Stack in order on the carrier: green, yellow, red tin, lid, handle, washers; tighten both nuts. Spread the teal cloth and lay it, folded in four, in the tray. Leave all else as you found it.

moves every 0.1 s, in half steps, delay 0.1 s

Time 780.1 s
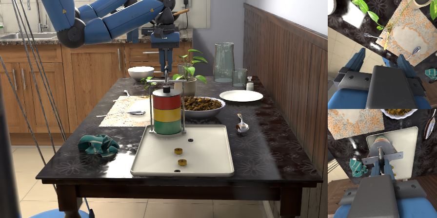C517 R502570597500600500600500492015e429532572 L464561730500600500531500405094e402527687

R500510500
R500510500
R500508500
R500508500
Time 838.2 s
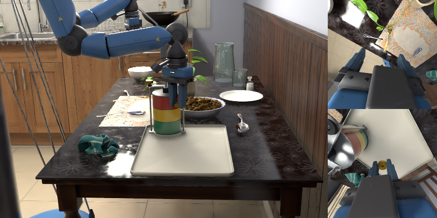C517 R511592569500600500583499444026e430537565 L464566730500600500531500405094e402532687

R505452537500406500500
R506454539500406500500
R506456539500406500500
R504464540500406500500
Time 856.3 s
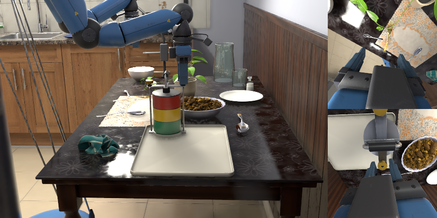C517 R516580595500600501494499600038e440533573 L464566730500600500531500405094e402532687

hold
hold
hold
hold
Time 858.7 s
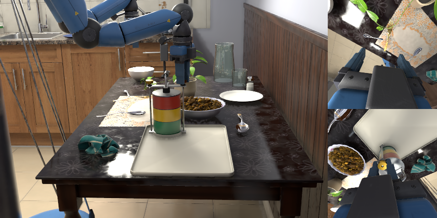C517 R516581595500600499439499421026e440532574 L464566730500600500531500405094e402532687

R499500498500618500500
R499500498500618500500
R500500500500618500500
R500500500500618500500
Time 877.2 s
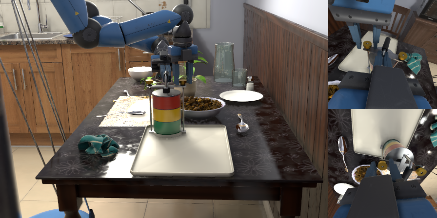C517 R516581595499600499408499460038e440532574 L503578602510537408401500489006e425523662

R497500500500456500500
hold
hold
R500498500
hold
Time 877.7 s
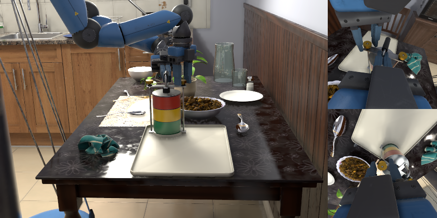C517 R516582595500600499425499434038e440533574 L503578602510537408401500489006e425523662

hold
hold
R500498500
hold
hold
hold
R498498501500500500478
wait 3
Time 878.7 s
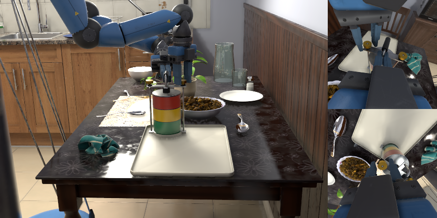C517 R516581595500600499425499434036e440533574 L503578602510537408401500489006e425523662

R499500498
hold
R499500498500522500500
R499500498500558500500
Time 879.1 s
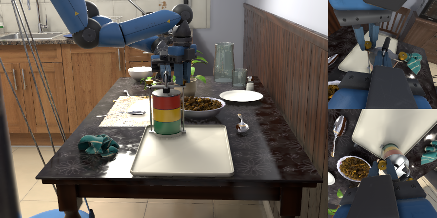C517 R516581595500600499423499436025e440533574 L503578602510537408401500489006e425522662

R499500498500582500500
R499500498500590500500
R499500498500592500500
R499500498500592500500
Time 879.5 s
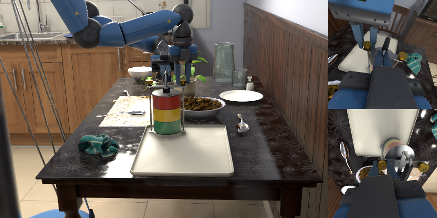C517 R516581595499600500400499491025e440532574 L503578602510537408401500489006e425522662

R499500498500592500500
R499500498500592500500
R499500498500572500500
R499500498500534500500
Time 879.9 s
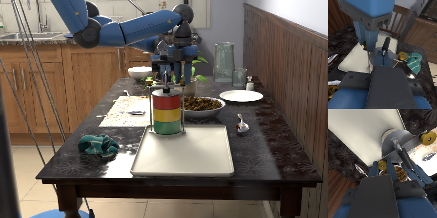C517 R516581595499600500416499555025e440532574 L503579602510537408401500489006e425522662

R497500500500510500500
hold
hold
R499500498500522500500
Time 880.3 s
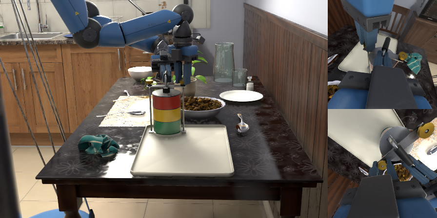C517 R516581595499600500422499562025e440532574 L503579602510537407401500489006e425522662

R499500498500540500500
R497500500500530500500
hold
hold
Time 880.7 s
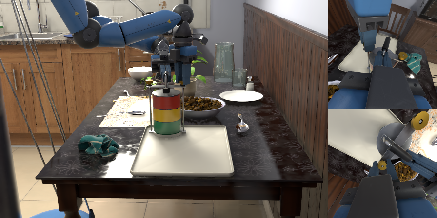C517 R516581595499600500436499576025e440532574 L503579602510537407401500489006e425522662

R497500500500522500500
R497500500500540500500
R497500500500530500500
hold
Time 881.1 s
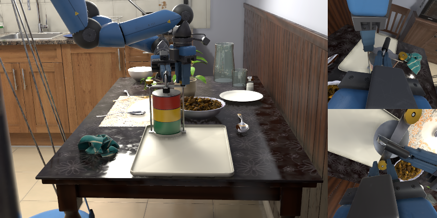C517 R516581595499600500450499587025e440532574 L503579602510537407401500489006e425522662

hold
R497500500500500500512
hold
hold
hold
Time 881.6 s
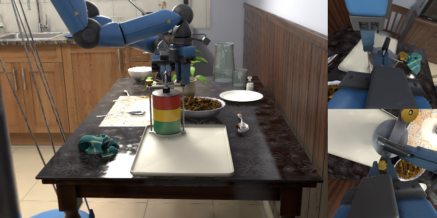C517 R516581595499600500452499588028e440533573 L503579602510537408401500489006e425522662

R500500500
hold
R500498500500492500500
R500498500500456500500
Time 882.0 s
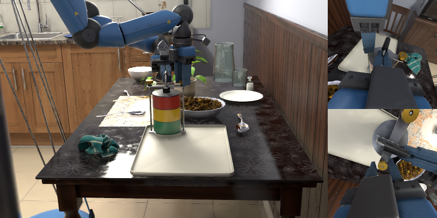C517 R516582595499600500451499587037e440533573 L503579602510537408401500489006e425522662

R500498500500416500500
R498500501500398500500
R498500501500396500500
R500498500500396500500
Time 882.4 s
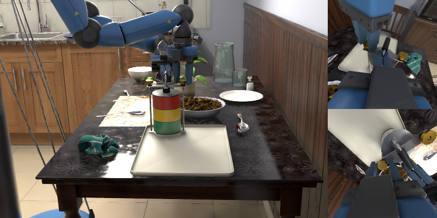C517 R516581595499600500410499543037e440532574 L503579602510537408401500489006e425522662

R500498500500394500500
R497500500500394500500
R497500500500394500500
R500498500500394500500
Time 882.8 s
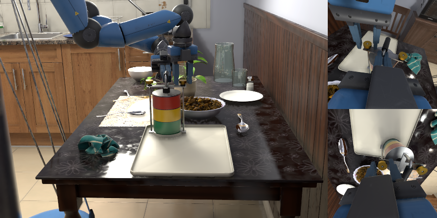C517 R516582595499600499406499465037e440532574 L503579602510537408401500489006e425522662

R500498500500396500500
R500500500500396500500
R500500500500402500500
R500498500500438500500
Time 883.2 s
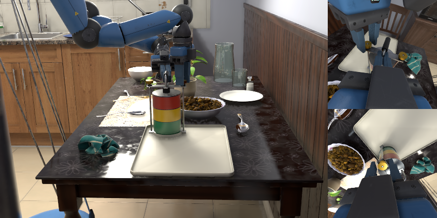C517 R516581595500600499459499409037e440533574 L503579602510537408401500489006e425522662

hold
R497500500
hold
R498500501500500500478
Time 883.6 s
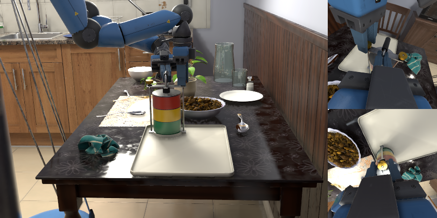C517 R516582595500600499476499403037e440533574 L503579602510537408401500489006e425522662

R500498500
hold
hold
hold
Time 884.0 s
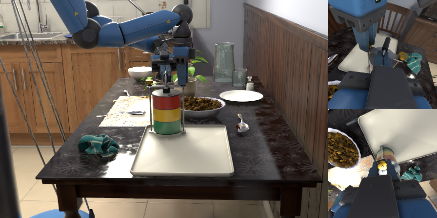C517 R516581595500600499476499403026e440533574 L503579602510537408401500489006e425522662

hold
R500498500500508500500
R500500500500546500500
R500500500500584500500
R500500500500602500500
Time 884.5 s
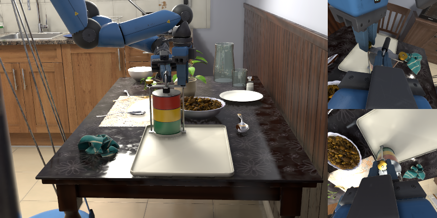C517 R516581595500600499462499407025e440533574 L503579602510537408401500489006e425522662

R500500500500606500500
R499500498500606500500
R499500498500606500500
R498500501500606500500
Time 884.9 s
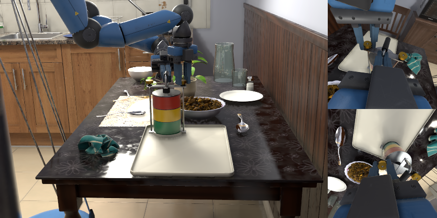C517 R516581595499600500408499461025e440532574 L503579602510537408401500489006e425522662

R498500501500606500500
R500500500500606500500
R499500498500600500500
R499498498500562500500
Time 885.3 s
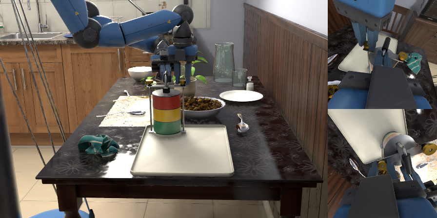C517 R516582595499600500408499539025e440532574 L503579602510537408401500489006e425522662

hold
hold
hold
R498498501500524500500
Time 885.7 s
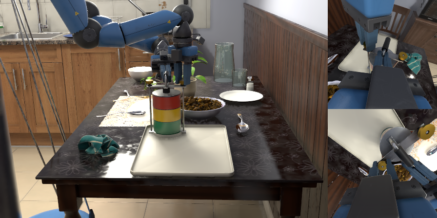C517 R516582595499600500421499561025e440532574 L503579602510537407401500489006e425522662

R498498501500542500500
R500498500500532500500
hold
hold
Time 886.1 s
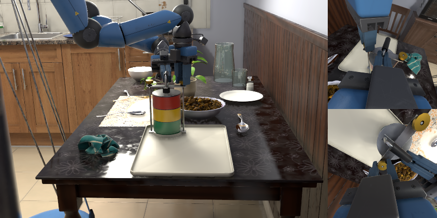C517 R516582595499600500435499576026e440532574 L503579602510537407401500489006e425522662

R498500501499502498517
hold
hold
hold
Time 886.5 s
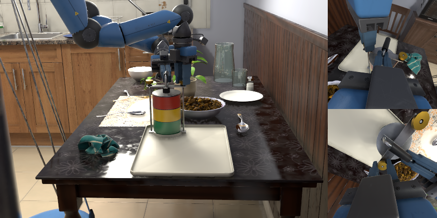C517 R516582595499600500436500576026e440533574 L503579602510537407401500489006e425522662

hold
hold
R499496498500494500500
R499486498502468499500
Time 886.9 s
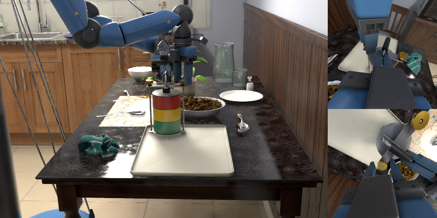C517 R516582596499600500436500577043e440533574 L503579602510537407401500489006e425522662

R500474500502438499500
R496466501500412497500
R491464502499396498500
R487468500499388498500
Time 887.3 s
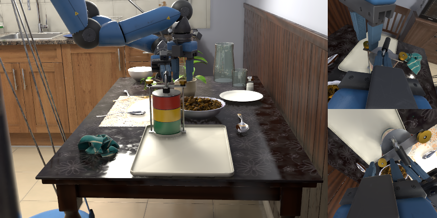C517 R516577595501600501410500543043e440533574 L503579602510537407401500489006e425522662

R486474501499388496500
R481480502499388496500
R477482503497388497500
R474484503497388497500
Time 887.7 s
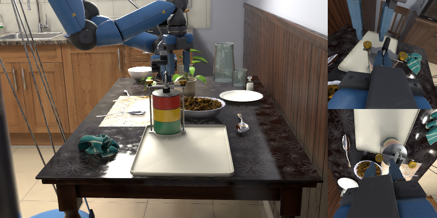C517 R513571596503600501408503461043e437534573 L503579602510537407401500489006e425522662

R473488502496388495500
R471492503496388495500
R468494503493388495500
R466496502493386495500
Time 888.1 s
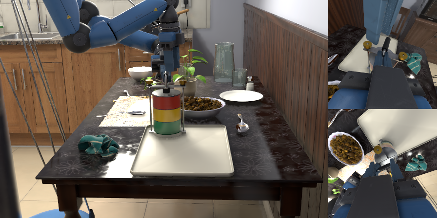C517 R507568596505600502469503405043e432536572 L503579602510537407401500489006e425522662

R466498502492386496500
R467500504492388496500
R467500504493388495500
R467502504493388495500
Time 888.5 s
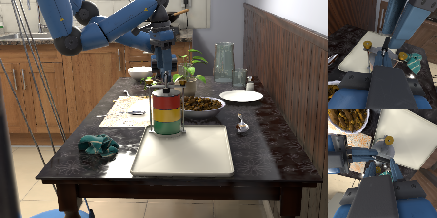C517 R500568597507600502552498415043e425538571 L503579602510537407401500489006e425522662

R468506503492388496500
R471508503492388499500
R474510503492388499500
R477514503492388499500
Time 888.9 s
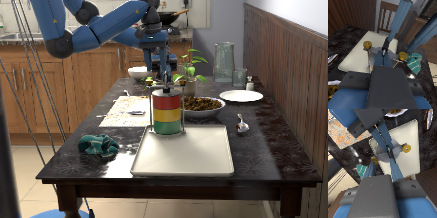C517 R493569597508600503598493483043e419539569 L503579602510537408401500489006e425522662

R478516502490388500500
R481518502490388500500
R483522501491388502500
R487526500493390504500
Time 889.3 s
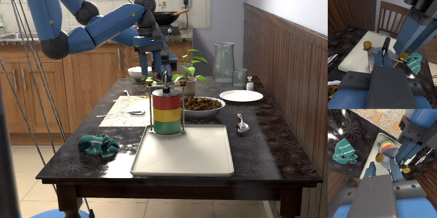C517 R489573598505600502577495563043e415540568 L503579602510537407401500489006e425522662

R493530501494394505500
R496528501497414505500
R498520501498438504500
R500510500498468501500
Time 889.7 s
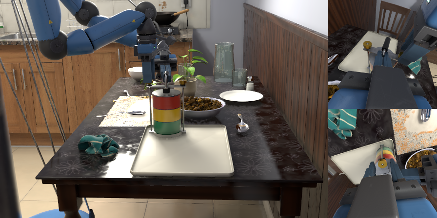C517 R487579598501600500512500599043e415540568 L503579602510537407401500489006e425522662

R500502500500490500500
hold
hold
R499500498500502500473
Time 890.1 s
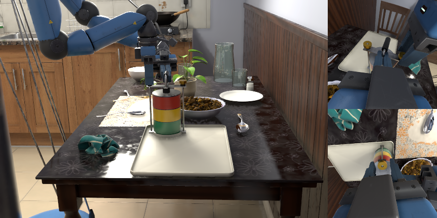C517 R487581598500600500497500600043e415540568 L503579602510537407401500489006e425522662

hold
R497500500
R497498500
hold
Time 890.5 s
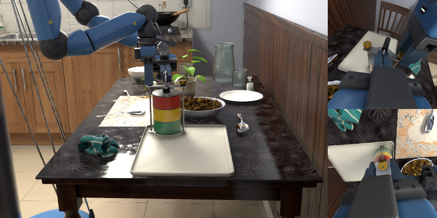C517 R487581598500600500498500600038e415540568 L503579602510537407401500489006e425522662

R500500500500508500500
R499500498500548500500
R499500498500592500500
R499500498500612500500
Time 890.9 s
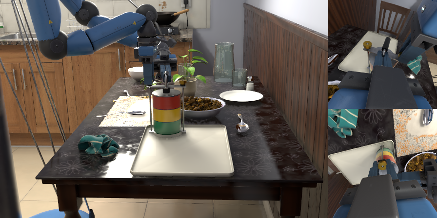C517 R487581598500600500523500597024e415540568 L503579602510537407401500489006e425522662

R499500498500616500500
R499500498500616500500
R499500498500618500500
R499500498500618500500
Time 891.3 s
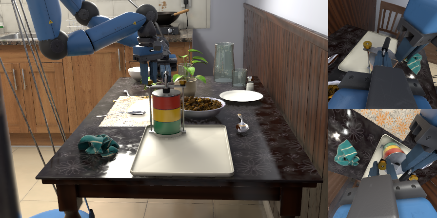C517 R487581598500600500589500546024e415540568 L503579602510537407401500489006e425522662

R497500497500618500500
R497500497500618500500
R496500498498618501500
R496500498500618503500
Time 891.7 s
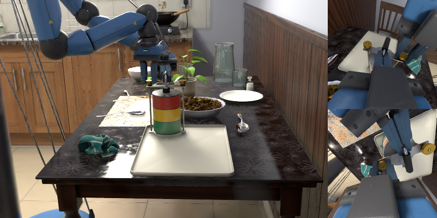C517 R487581598500600500592500460024e415540568 L503579602510537407401500489006e425523662

R496500498501616502500
R496500498500616500500
R494500499500618500500
R494500499501618502500
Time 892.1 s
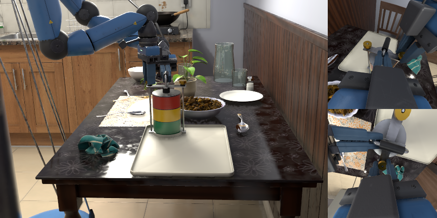C517 R487581598500600500528500404024e415540568 L503579603510536407401500489006e425522662

R494500499501618502500
R496500501501618502500
R496500501501616502500
R496500501501616502500
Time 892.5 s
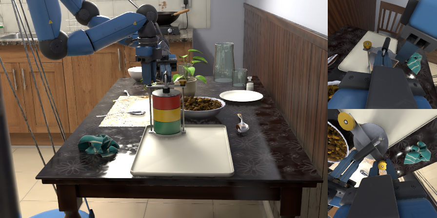C517 R487581598500600500444500417025e415540568 L503579603510536407401500489006e425522662

R497500500500620500500
R499500498500620500500
R499500498500618500500
R499500498500618500500
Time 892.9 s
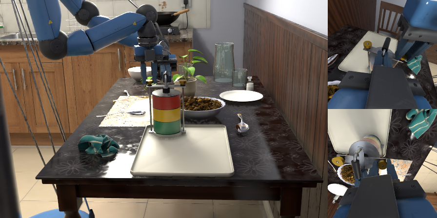C517 R487581598500600500400500491026e415540568 L503579602510536407401500489006e425522662

R497500500500610500500 L498498501
R497500500500570500500
hold
hold
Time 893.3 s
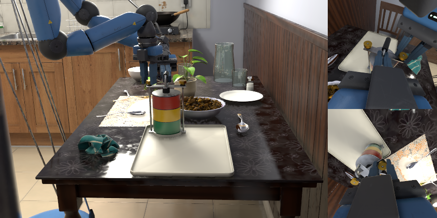C517 R487581598500600500414500552024e414540568 L503579602510536407401500489006e425522662

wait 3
R498500501
hold
hold
R498500501499524498500
R498500501499542498500
R497500500500532500500
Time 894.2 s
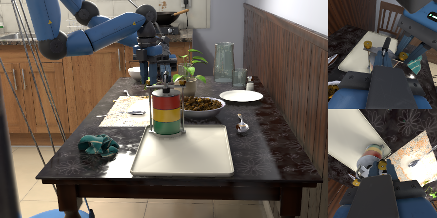C517 R487581598501600500421501561025e414540568 L503579602510536407401500489006e425522662

hold
hold
R497500500500502500512 L498498501500498500526
hold
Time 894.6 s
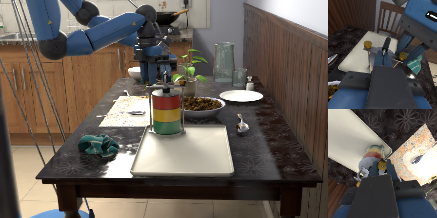C517 R487581598501600500426501568025e414540567 L503579602510536407401500489006e425522662

hold
hold
hold
hold
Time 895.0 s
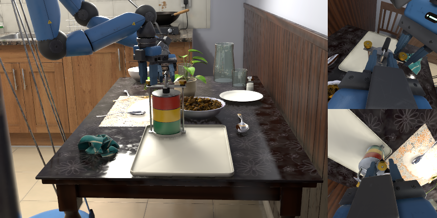C517 R486581598501600500427501568037e414540567 L503578603511536407401500489032e424523662

R500496500 L500498503
R500480497 L499490524
R498464491502498499500 L494482549
R488472473501486494500 L479484566506500501500
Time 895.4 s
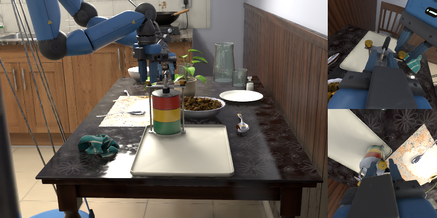C517 R486578597501600500427501568037e414540567 L503577606511536408401500488032e423524663

R478492451501474492500 L467492573514502501500
R472506438502468496500 L452502578525502503500
R470512434498466501500 L439510581532500505500
R474512443497472505500 L435514582535500505500
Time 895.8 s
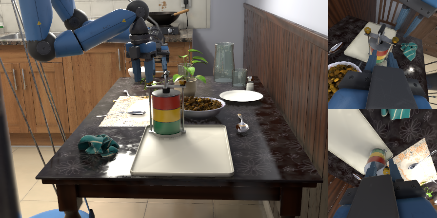C517 R482577587504600502415502552037e407540564 L494576623510549414401500489032e412530668

R480510460496480508500 L438514585534500503500
R492504481 L439516586534500503500
R498502494498496501500 L437516588535502505500
R500500500 L436514586537502504500
